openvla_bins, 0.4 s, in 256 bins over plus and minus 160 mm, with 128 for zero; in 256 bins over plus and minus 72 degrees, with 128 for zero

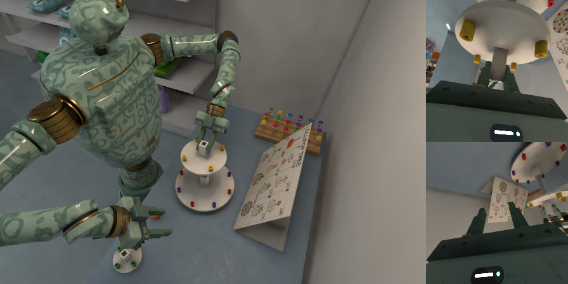R -132 213 621, 64 26 73, -41 -69 60, 50. L -33 23 816, -31 95 6, 91 32 -25, 26. Base. Camera 892, 1 -67 -74

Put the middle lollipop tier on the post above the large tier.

128 128 128 128 128 128 116 128 132 132 128 128 128 37 128 128 128
